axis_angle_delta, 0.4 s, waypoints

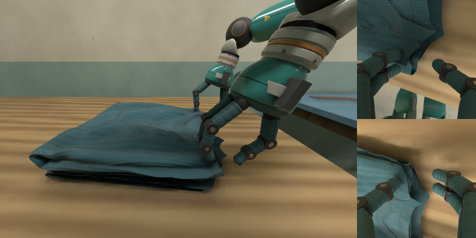R 522 -273 54, 11 30 -95, -31 -90 -32, 46, tips 0 -32 146, 12 30 147, -12 31 147. L 311 -172 60, 14 31 -94, -31 -89 -34, 45, tips 0 31 145, 12 -30 147, -12 -30 146. Base. Head -22 24. Camera 186 -35 198, 85 -34 -41, -38 -93 0

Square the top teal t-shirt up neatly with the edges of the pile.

right position: -0.8 -2.2 1.2; rotation: -0.93 0.37 0.00 8.2; gripper: 4.5; thumb: 0.0 0.0 0.0; index: 0.0 0.0 0.0; middle: 0.0 0.0 0.0
left position: -0.8 -2.0 0.6; rotation: -0.93 0.37 -0.01 6.5; gripper: 4.5; thumb: 0.0 0.0 0.0; index: 0.0 -0.1 0.0; middle: 0.0 -0.1 0.0
base: 0.0 0.0 0.0
